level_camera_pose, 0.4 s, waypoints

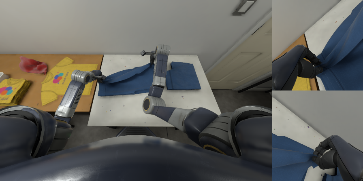R 130 552 531, 0 100 0, 0 0 100, 0, tips 18 41 124, 22 55 124, 7 51 127, -13 48 121, -28 49 109. L -272 601 391, 0 100 0, -1 0 -100, 2, tips 16 -37 125, 20 -54 126, 5 -53 126, -13 -48 122, -28 -49 110. Base. Head 0 63. Camera 1475, 0 89 45, 100 0 0
R532638383500600500500500600000t500500500i500500500m500500500r500500500l500500500 L432650348500600500499500400002t500500500i500500500m500500500r500500500l500500500 B500500500 E500500

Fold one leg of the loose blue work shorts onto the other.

Rt501528486i498486494m499488494l500501500 L432650348500600500500500400000t504464482i499522490m500511495 E500499
